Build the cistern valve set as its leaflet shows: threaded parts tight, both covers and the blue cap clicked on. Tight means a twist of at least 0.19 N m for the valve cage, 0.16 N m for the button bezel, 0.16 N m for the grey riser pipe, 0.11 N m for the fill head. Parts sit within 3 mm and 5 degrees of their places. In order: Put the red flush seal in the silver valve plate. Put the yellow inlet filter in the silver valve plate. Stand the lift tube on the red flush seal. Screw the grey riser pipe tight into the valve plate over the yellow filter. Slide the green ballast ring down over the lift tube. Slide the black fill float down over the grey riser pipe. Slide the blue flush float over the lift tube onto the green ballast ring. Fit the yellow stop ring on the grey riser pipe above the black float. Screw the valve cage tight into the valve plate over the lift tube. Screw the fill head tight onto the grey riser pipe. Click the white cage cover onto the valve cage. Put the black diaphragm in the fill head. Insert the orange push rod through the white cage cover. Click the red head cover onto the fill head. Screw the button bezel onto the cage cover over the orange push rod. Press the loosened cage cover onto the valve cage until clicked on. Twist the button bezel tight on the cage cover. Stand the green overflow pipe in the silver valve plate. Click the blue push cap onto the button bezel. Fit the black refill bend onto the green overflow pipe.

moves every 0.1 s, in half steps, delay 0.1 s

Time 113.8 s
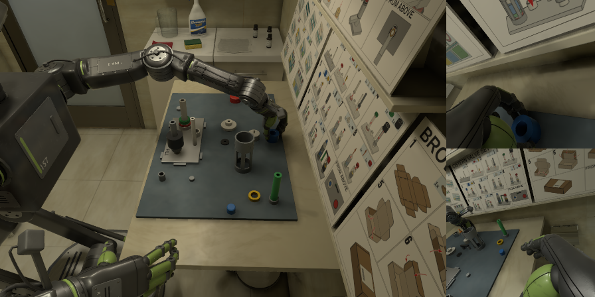C542 R462625317501557582600500498096t515488623i521606624m504606625r487607622l472604602e365607255 L542662445499600501421500438038t515482624i524429626m506429626r490460566l478461559e451601456

Lt501489499i499507499m500502499r500500497l501500498
Lm500503499
Lr500500497l501500497
L496498502m500504499r500500497l501500497
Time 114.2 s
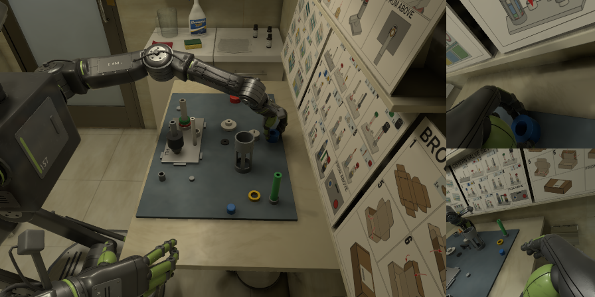C542 R462625317501557582600500498096t515488623i521606624m504606625r487607622l472604602e365607255 L542662445499600501421500438036t515480624i524430626m506429625r490460563l479461557e451601456

Lt500491499
Lr500500497l500500498
Lr500500497l500500498
Lt501490498l500500498
L496488502r500499497l500499498
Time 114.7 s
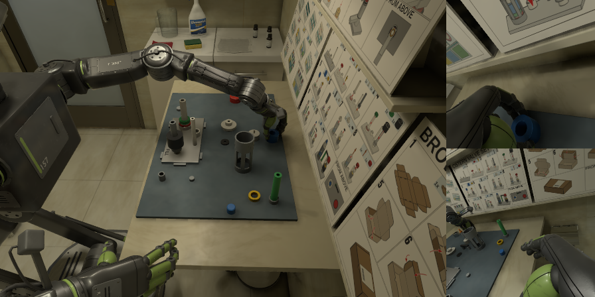C542 R462625317501557582600500498096t515488623i521606624m504606625r487607622l472604602e365607255 L542662444499600501421500438036t515480625i524430626m506429625r490460559l479461554e451601457

L495470503498498499500i499506498l500499498
L479452506498496499500e489458520
L456440510500492500500r500499499l500499499
L433434516500490500500t501489498m500505498l500499499
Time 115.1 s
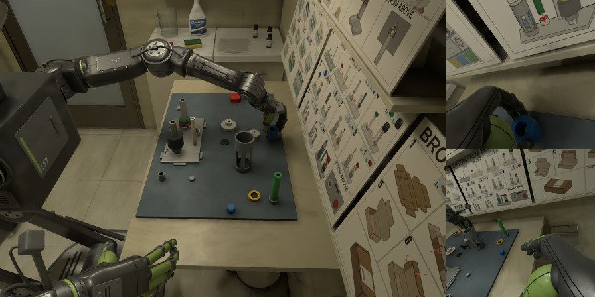C542 R462625317501557582600500498096t515488623i521606624m504606625r487607622l472604602e365607255 L539655445500600501423501437035t515480624i524430625m506429625r490459557l479460552e448593462

L418438519499488502500t501488498i500507498r500499499
L412444519499488502500r499499499l500499499
L411446518500490503500i499507499e455446553
L411446518500490503500r499499499e451448548
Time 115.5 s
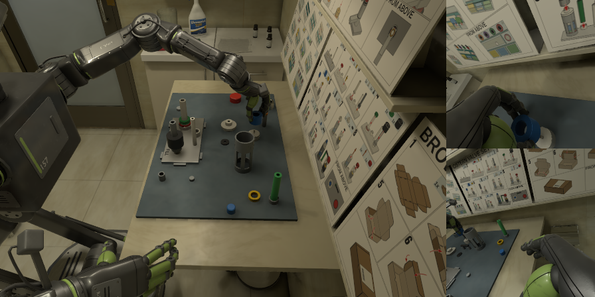C542 R462625317501557582600500498096t515488623i521606624m504606625r487607622l472604602e365607255 L522642449501600501428501430035t515480624i524431625m506430625r490458556l478458551e439580476

L410450520499488502500
L407456520499488502500
L404462520500488503500
L403468522502490501500e448474543
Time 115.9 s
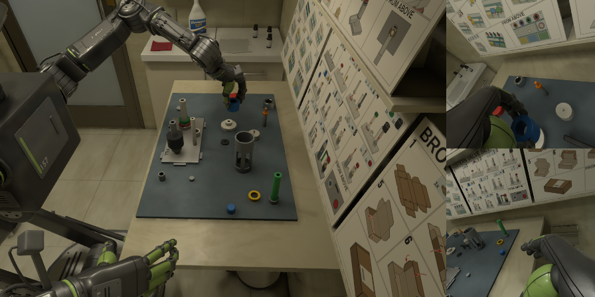C542 R462625317501557582600500498096t515488623i521606624m504606625r487607622l472604602e365607255 L505633452501600501434501425035t515480624i524431626m506430625r489457556l478458551e430573484

L401476521502490501500e445478543
L398482521500488503500e446488544
L397484522500488503500e446496544
L404488520499490502500e447498540
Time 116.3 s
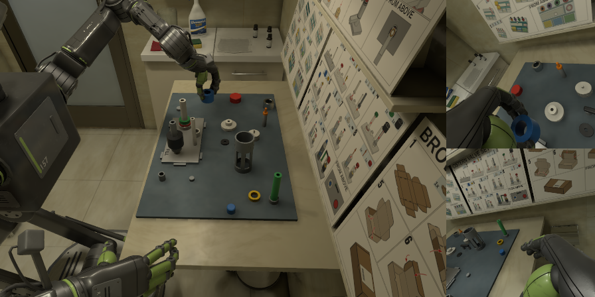C542 R462625317501557582600500498096t515488623i521606624m504606625r487607622l472604602e365607255 L481627457501600502441502419035t515480624i524431626m506430625r489457556l478458551e415569497

L415492519499490502500
L436502515500492503500
L465516508500494503500
L487520503
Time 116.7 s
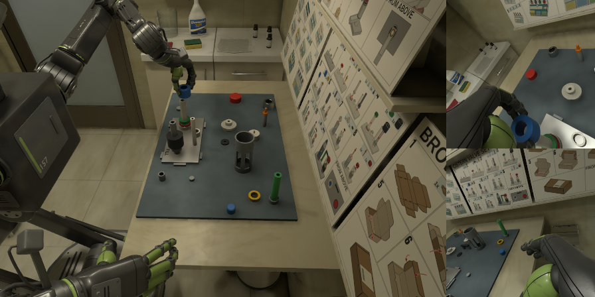C542 R462625317501557582600500498096t515488623i521606624m504606625r487607622l472604602e365607255 L466626460501600501446502416035t515480624i524431626m506430625r489457556l478458551e408570502

hold
L499500502
hold
hold
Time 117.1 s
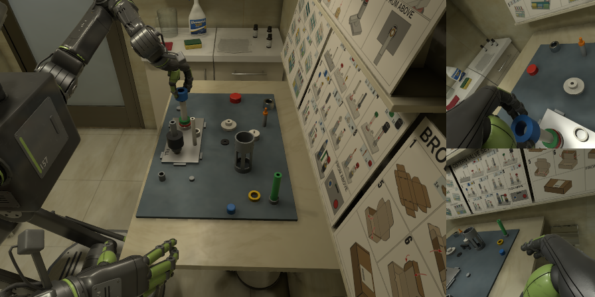C542 R462625317501557582600500498096t515488623i521606624m504606625r487607622l472604602e365607255 L464628461500600501447501415035t515480624i524431626m506430625r489457556l478458551e409571503

L500502500498500499500
L501504498497500497500
L501504498498500496500
L500502500498500496500
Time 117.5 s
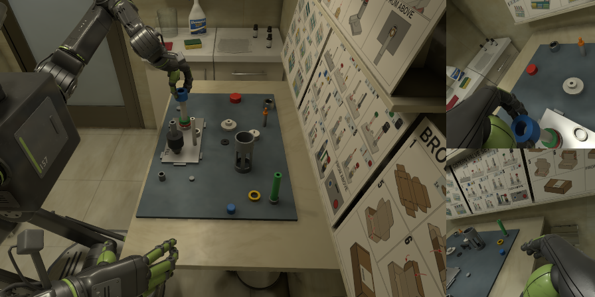C542 R462625317501557582600500498096t515488623i521606624m504606625r487607622l472604602e365607255 L464629460501600500447501415035t515480624i524431626m506430625r489457556l478458551e409571503

hold
hold
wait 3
L502500501
hold
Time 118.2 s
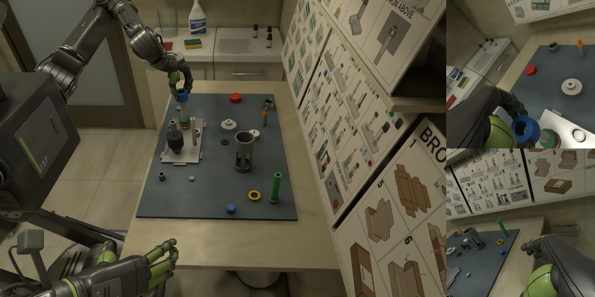C542 R462625317502557582600500498096t515488623i521606624m504606625r487607622l472604602e365607255 L465629460503600499447501415035t515480624i524431626m506430625r489457556l478458551e408572503

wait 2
L500500500
L500502500
L499506502
L499510502
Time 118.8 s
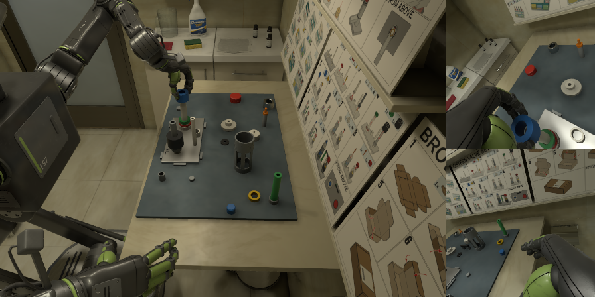C542 R462625317501557582600500498096t515488623i521606624m504606625r487607622l472604602e365607255 L465630460503600499447501415035t515480624i524431626m506430625r489457556l478458551e409572503

L499508502
hold
hold
hold
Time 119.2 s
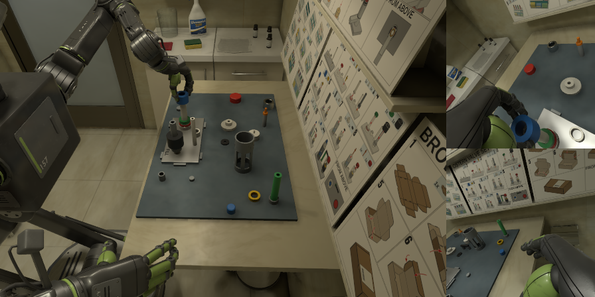C542 R462625317501557582600500498096t515488623i521606624m504606625r487607622l472604602e365607255 L465631460503600499447501415035t515480624i524431626m506430625r489457556l478458551e409572503

L499512502
L499528502
L500544503
L500554503e515512497
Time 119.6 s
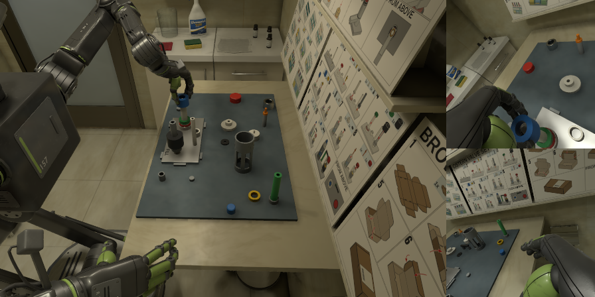C542 R462625317502557582600500498096t515488623i521606624m504606625r487607622l472604602e365607255 L465636460503600499447501415035t515480624i524431626m506430625r489457556l478458551e410573503

L499556502e517514498
L498550499e519526502
L499538502e515528504
L499526502e512524504
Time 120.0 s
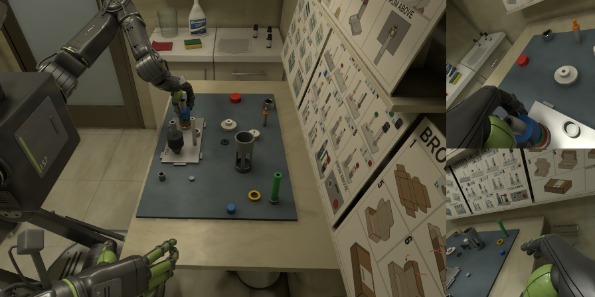C542 R462625317501557582600500498096t515488623i521606624m504606625r487607622l472604602e365607255 L465648460502600499447501415035t515480624i524431626m506430625r489457556l478458551e415579504

L499512502
hold
hold
L499500502500498500500t500494499i500503499m500502499
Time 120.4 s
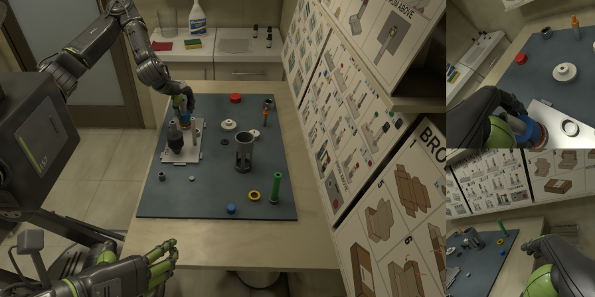C542 R462625317502557582600500498096t515488623i521606624m504606625r487607622l472604602e365607255 L465650460503600499447501415035t515480624i524431626m506430625r489457556l478458551e415581504

Lt500501500i500501500m500501500
L499498502t500502500i500498500m500498500
L499494502t500504500i500496500m500496500
L499478502500502500500t500508500i500487500m500490500r500501502l500501501
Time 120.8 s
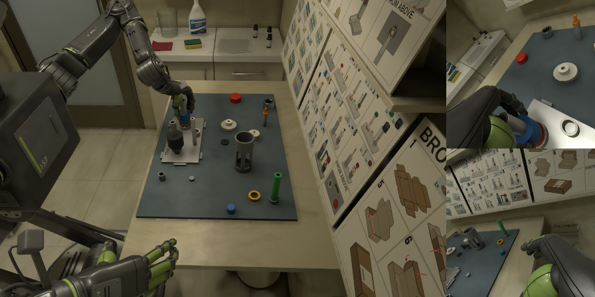C542 R462625317501557582600500498096t515488623i521606624m504606625r487607622l472604602e365607255 L465649460503600499448501415039t515483624i524429626m506428625r489457556l478458551e415580504

L500460500r500502506l501503503
L500432500t500503500i500492500r500501505l500501504
L501412498i500498500r500501503l501502504
L515416479500504500500r500501505l501501506e496460479
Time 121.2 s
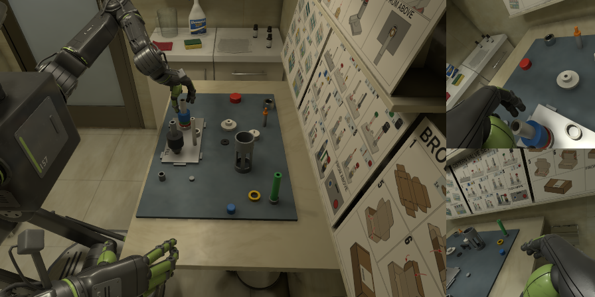C542 R462625317501557582600500498096t515488623i521606624m504606625r487607622l472604602e365607255 L465636460503600499447501415055t515488624i524418626m506419625r490459561l478460554e412576504

L532434457500506500500e520456457
L547462435502508501500m501500501r500500504e545462438
L557488420502508501500e559472427
L561500415500508500500e561482421
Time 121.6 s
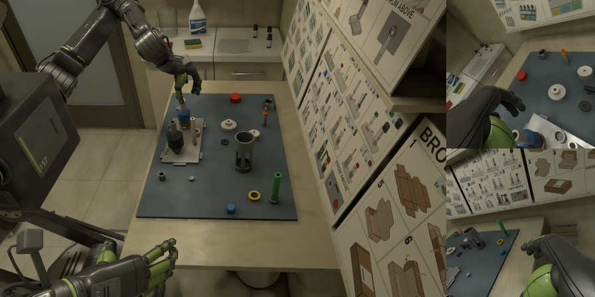C542 R462625317502557582600500498096t515488623i521606624m504606625r487607622l472604602e365607255 L474627446502600500443501418054t515488624i524418626m506419625r490460565l479461559e420568492

L559500417500508500500r500500501e558490421
L559498417498510499500e554496420
L559498417498510499500e548500418
L559498417500508500500e545506416
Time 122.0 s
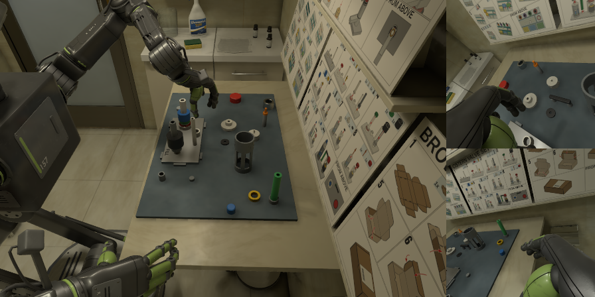C542 R462625317501557582600500498096t515488623i521606624m504606625r487607622l472604602e365607255 L486627430501600500438501422054t515488624i524418626m507419626r490460566l479461559e430567478

L558498418500508500500e542510413
L558498418498508499500e536514414
L558498418500508497500e532520410
L559498417501508498500e525524405
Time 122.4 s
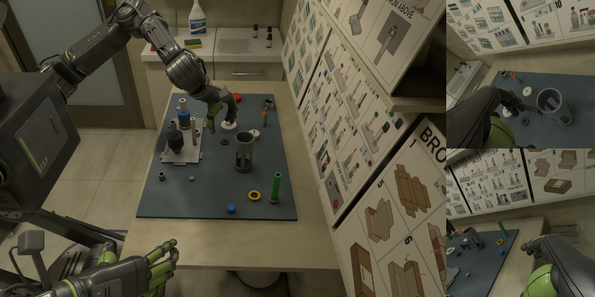C542 R462625317501557582600500498096t515488623i521606624m504606625r487607622l472604602e365607255 L501627408500600500433500426054t515488624i524418626m507419626r490460566l479461559e440570454

L559498417500510500500
L561500418500510497500
L558508421500508497500e519566397
L552530429500508497500e518588404
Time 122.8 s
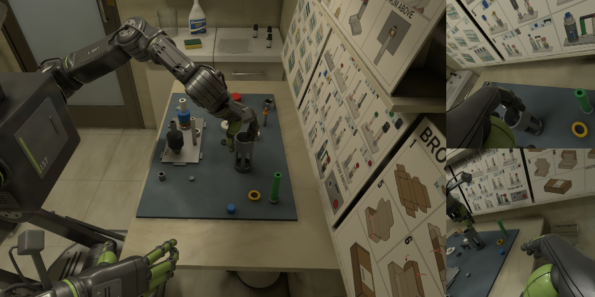C542 R462625317501557582600500498096t515488623i521606624m504606625r487607622l472604602e365607255 L514628389500600500428500431054t515488624i524418626m507419626r490460566l479461559e445580431

L544558443501508498500e509594412
L530582465501508498500e507586447
L514596486501508498500e513578484
L506594499500508497500e516570513
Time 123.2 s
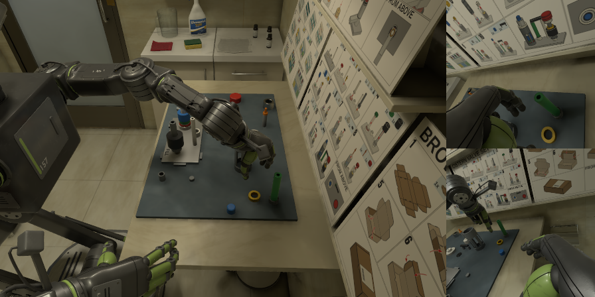C542 R462625317501557582600500498096t515488623i521606624m504606625r487607622l472604602e365607255 L521645380499600501424500435054t515488624i524418626m507419626r490460566l479461559e448599419

L500582503500506497500
L499558504500504500500
L496536502500504500500
L496516502
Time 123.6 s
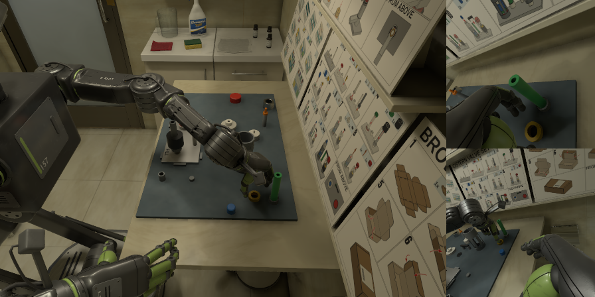C542 R462625317501557582600500498096t515488623i521606624m504606625r487607622l472604602e365607255 L521659380499600501421500438054t515488624i524418626m507419626r490460566l479461559e449607422

L497504503
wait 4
L497496503
hold
hold
hold
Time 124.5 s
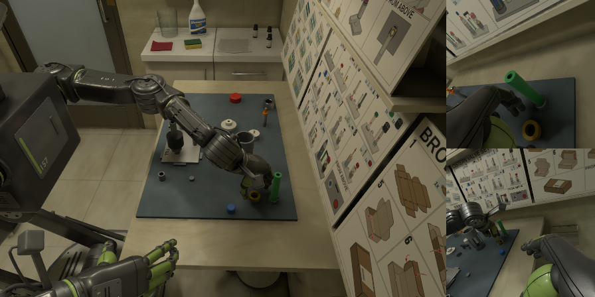C542 R462625317501557582600500498096t515488623i521606624m504606625r487607622l472604602e365607255 L521660380500600501421500438054t515488624i524418626m507419626r490460566l479461559e449608423

L496508502t500495500i500505500m500506500
L497518500
L497520500t500495500i500505500m500506500
L497516500t500496500i500506500m500506500
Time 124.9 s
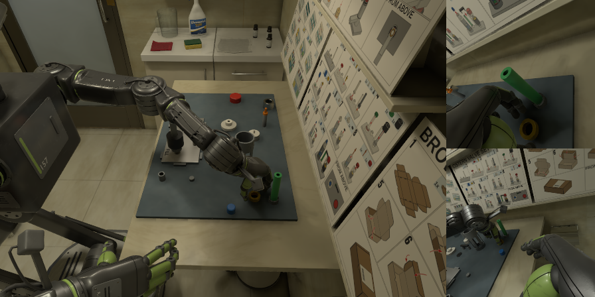C542 R462625317501557582600500498096t515488623i521606624m504606625r487607622l472604602e365607255 L521663380499600501421500438045t515483624i524423626m507425626r490460566l479461559e449610422

L497508503t500496500i500506500m500506500
Lt500496500i500506500m500506500
L497498503t500496500i500507500m500506500
Lt500496500i500507500m500506500
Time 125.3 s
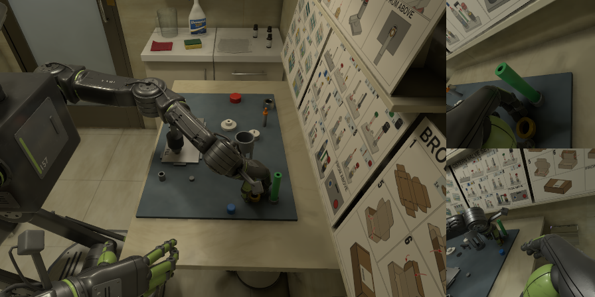C542 R462625317501557582600500498096t515488623i521606624m504606625r487607622l472604602e365607255 L521664380500600501421500438033t515479624i524430626m507432626r490460566l479461559e449610422

Lt500496500i500507500m500506500
Lt500499500i500507499m500501499
Lt500498500i499503499m500502499
Lt500493499i499503499m499504499r500500499l500500499
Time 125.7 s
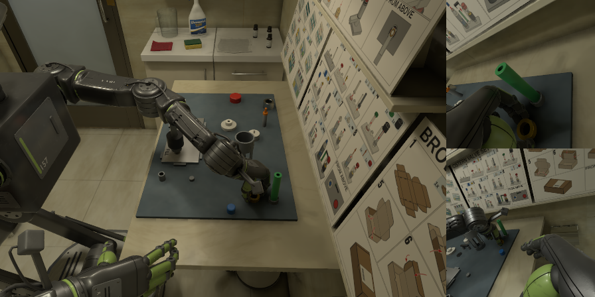C542 R462625317501557582600500498096t515488623i521606624m504606625r487607622l472604602e365607255 L521664380500600501421500438028t515479625i524436626m507435625r490460566l479461559e449610422

Lt501488498i499504499m499505499r500500497l500500497
Lt501490498i499503499l501500497
L497496503t501490498i499505499m500505498r500500497
L497486503498506499500r500500497l501499497
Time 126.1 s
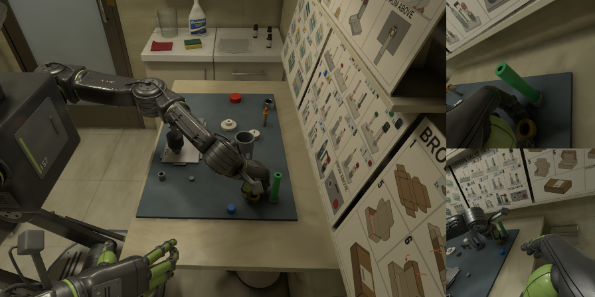C542 R462625317501557582600500498096t515488623i521606624m504606625r487607622l472604602e365607255 L521664380499600501421500438026t515477624i524435626m506436626r490460563l479461557e449610422

L496472505498514499500
L491456508500526500500r500500497
L482444513499538502500r500499497l500500498
L467438525499550502500
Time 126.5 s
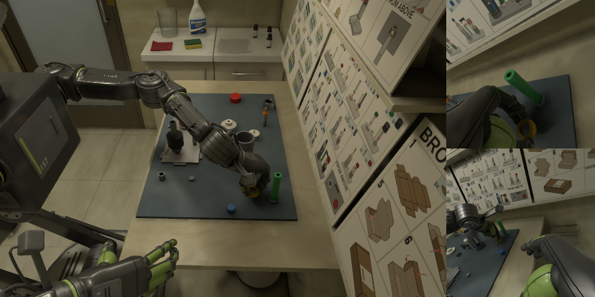C542 R462625317501557582600500498096t515488623i521606624m504606625r487607622l472604602e365607255 L519656381500600501411500454026t515477624i524436626m506436626r490460560l479460554e452605433

L454436535500560500500
L445438540500564500500t500488498i499506498m500506498r500499498l500499499
L442442540499564502500t500487497l500499499
L439450544499562502500i499507498m500507498r500499498l500499499e475482608
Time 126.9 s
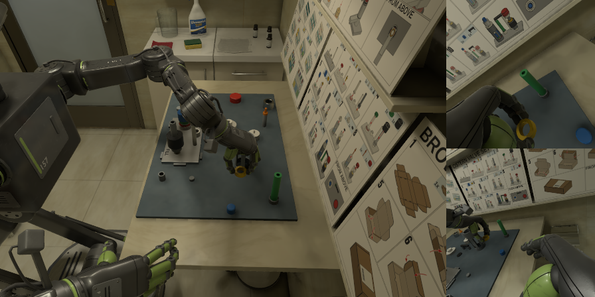C542 R462625317501557582600500498096t515488623i521606624m504606625r487607622l472604602e365607255 L510645388500600501400501493026t515477625i524436626m506436626r490459558l479460552e451600453

L437458547499564502500t501487497l500499499e470488601
L434462550499564502500r500499499
L433468551499564502500r500499499
L430476552500564503500
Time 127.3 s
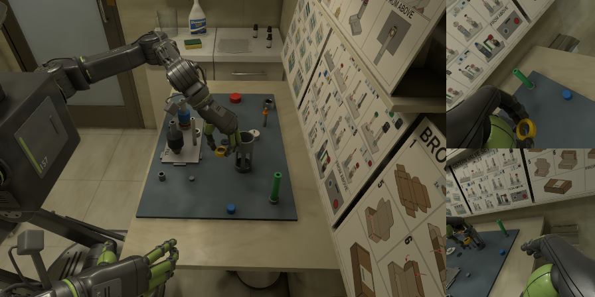C542 R462625317501557582600500498096t515488623i521606624m504606625r487607622l472604602e365607255 L495635399501600501411500545026t514477624i524436626m506436626r490458556l478459551e442599481

L430478552500564503500
L430478552499564502500
L430478552499564502500
L430478552500564503500
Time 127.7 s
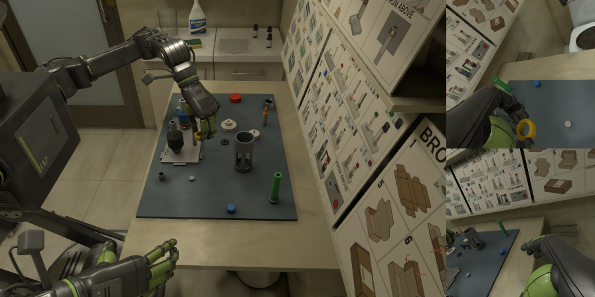C542 R462625317501557582600500498096t515488623i521606624m504606625r487607622l472604602e365607255 L480630410501600501442500581026t514477624i524436626m506436626r490457556l478459551e433602496

L432478553500562503500e462506541
L435480548499558502500
L442484543499554502500
L453494536500546503500
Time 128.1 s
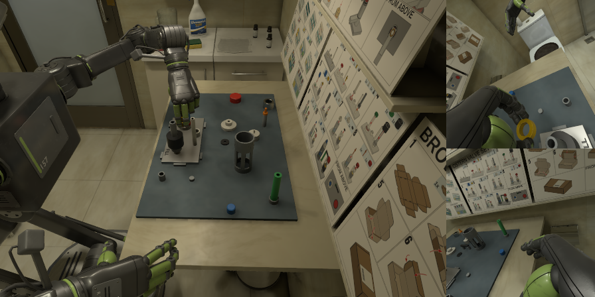C542 R462625317501557582600500498096t515488623i521606624m504606625r487607622l472604602e365607255 L466626420501600501482499598026t514477624i524436626m506436626r490457556l478459551e425604503

L465502528500536503500
L479510516500524503500
L491514505500516503500t502489498i499505499m500506498
Lt502491498i500504499m500505498
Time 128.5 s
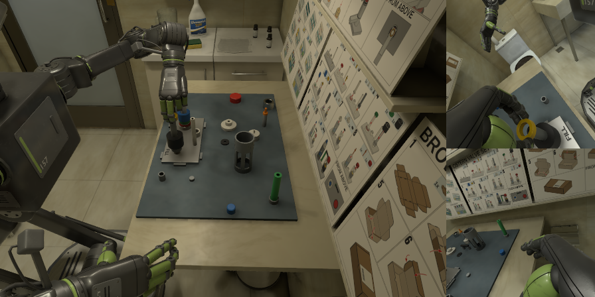C542 R462625317501557582600500498096t515488623i521606624m504606625r487607622l472604602e365607255 L461628424500600501502499600026t514477624i524436626m507436626r490457556l478459551e424607505

L499502502t502490498
Lt501490498
L499500502500500500500
hold
L499502502
L497506500500500497500
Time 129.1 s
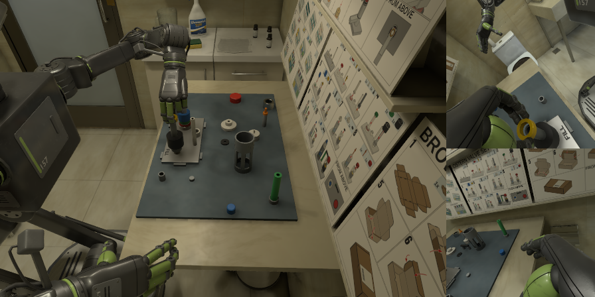C542 R462625317501557582600500498096t515488623i521606624m504606625r487607622l472604602e365607255 L461629424500600501503499600026t515477624i524436626m507436626r490457556l478459551e424607505

L496510502
L497510503
L500506503
Lt500489498i499505499m499505498
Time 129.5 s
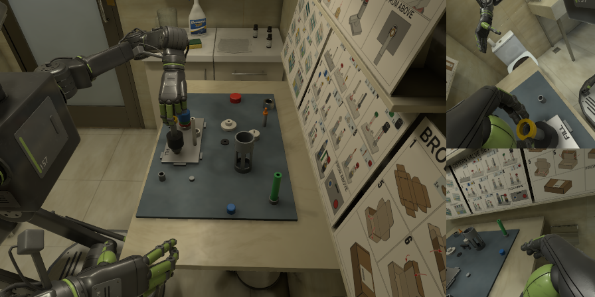C542 R462625317501557582600500498096t515488623i521606624m504606625r487607622l472604602e365607255 L460631424501600501504499600026t515477624i524436626m507436626r490457556l478459551e423608505

Lt500488498m499506498
Lt500486497i499506498
hold
L502494501t500487497
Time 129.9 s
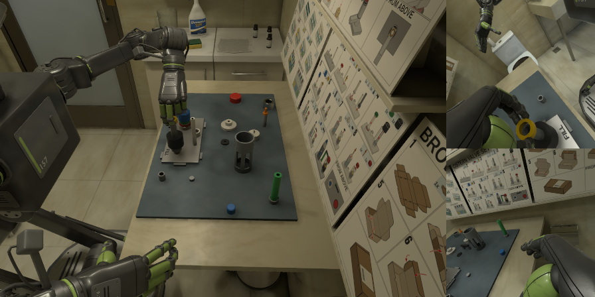C542 R462625317502557582600500498096t515488623i521606624m504606625r487607622l472604602e365607255 L460631424501600501504499600026t516477624i524436626m506436625r490457556l478459551e423608505

L502488501
L502488501
Lt501491498i499504499m500505498
hold
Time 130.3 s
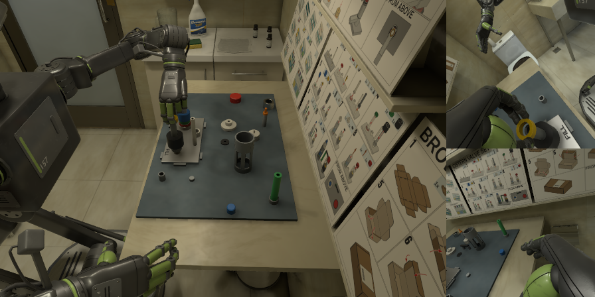C542 R462625317501557582600500498096t515488623i521606624m504606625r487607622l472604602e365607255 L461629424501600501503499600026t515477624i524436625m506436626r490457556l478459551e424607505

Lt501490498
hold
L499500502500500503500
L497500500502500504500
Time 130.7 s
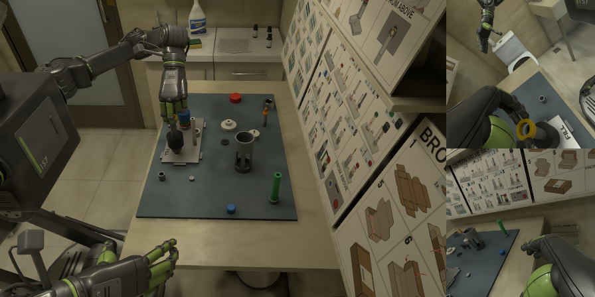C542 R462625317501557582600500498096t515488623i521606624m504606625r487607622l472604602e365607255 L461629424501600501503499600026t515477624i524436625m506436626r490457556l478459551e424607505

L497502500502500504500
L499500502500500503500
hold
hold
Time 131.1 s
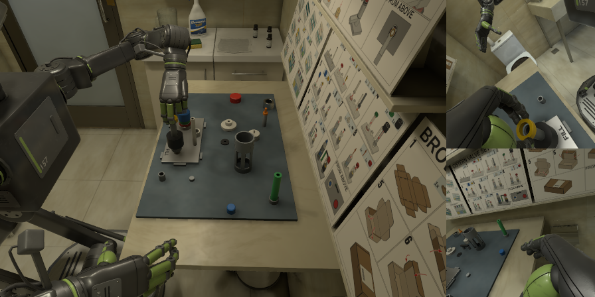C542 R462625317501557582600500498096t515488623i521606624m504606625r487607622l472604602e365607255 L461630424498600502503498600026t515477624i524436625m506436626r490457556l478459551e425608504

L499500502499500502500
L499502502
L500508500
L499510502
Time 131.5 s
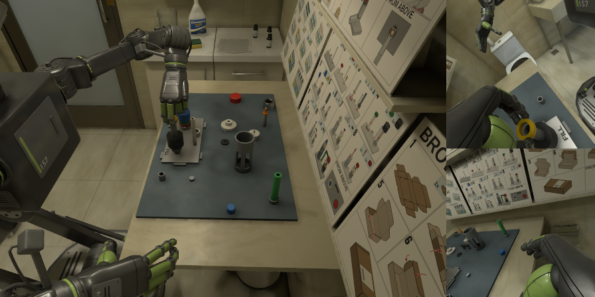C542 R462625317501557582600500498096t515488623i521606624m504606625r487607622l472604602e365607255 L461630424497600501503499600026t515477624i524436625m506436626r490457556l478459551e425608504

L499506502
hold
hold
L499512502
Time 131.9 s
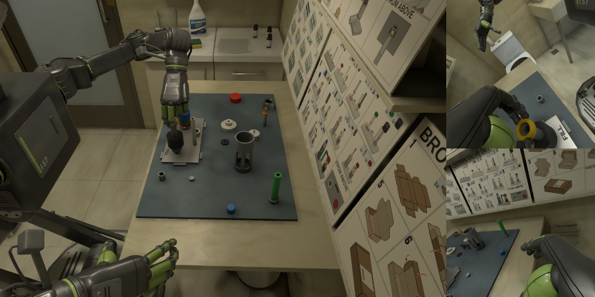C542 R462625317501557582600500498096t515488623i521606624m504606625r487607622l472604602e365607255 L461631424497600501503499600026t515477624i524436625m506436626r490457556l478459551e425609504

L499526502
L497538503
L497542503e492510507
L499536502500500500500
